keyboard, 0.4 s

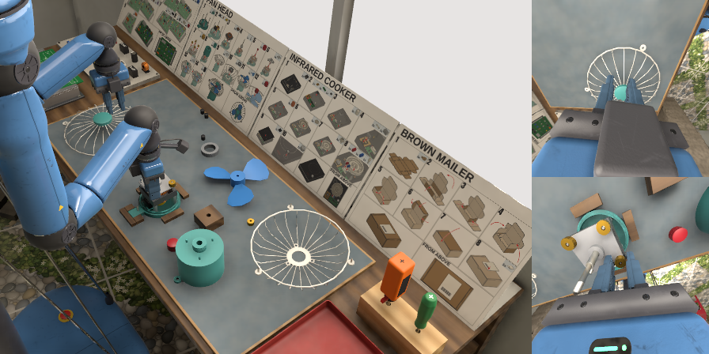R -255 1030 1002, 0 100 0, 45 0 -89, 24. L -395 982 1285, 0 100 0, -86 0 -51, 24. Base. Camera 1131, 2 70 72, 100 -3 0

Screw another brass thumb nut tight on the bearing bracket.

R> q8 x24
